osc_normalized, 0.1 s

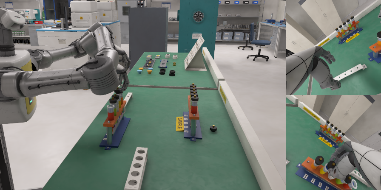R 521 -95 197, 0 0 -100, 94 -34 0, 24, tips 15 30 134, 25 69 135, 7 70 135, -11 47 60. L 559 194 222, 0 0 -100, -96 27 0, 69, tips 12 -8 134, 26 -93 136, 7 -94 136, -11 -44 71. Base. Camera 397 -1249 567, 19 92 -33, 98 -21 0

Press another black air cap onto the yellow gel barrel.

[0.000, 0.000, -0.018, 0.000, 0.000, 0.000, 0.82, 0.006, 0.000, 0.000, 0.000, 0.000, 0.000, 0.000, 0.000, 0.000, 0.000, 0.000, 0.000, 0.000, 0.000, 0.000, 0.000, 0.000, 0.000, -0.32, 0.000, 0.000, 0.000, 0.000, 0.000, 0.000, 0.000, 0.000, 0.000, 0.000, 0.000, 0.000, 0.000, 0.000, 0.000]
